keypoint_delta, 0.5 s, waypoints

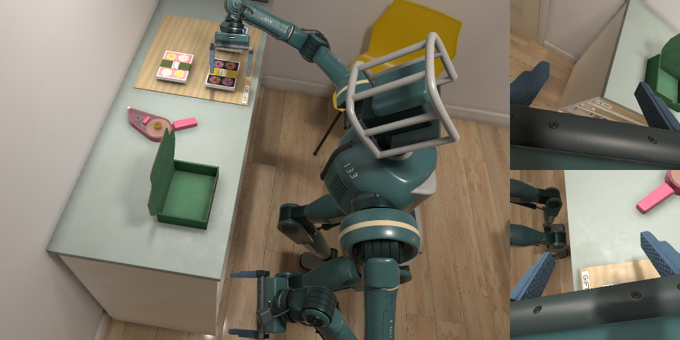R 1 947 1013, -2 74 -67, -100 4 8, 110. L 39 932 252, -77 62 18, -1 -29 96, 110. Camera 1103, 7 83 55, 100 -9 0

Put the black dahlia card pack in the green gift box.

R464537596511515528514534540 L500500500
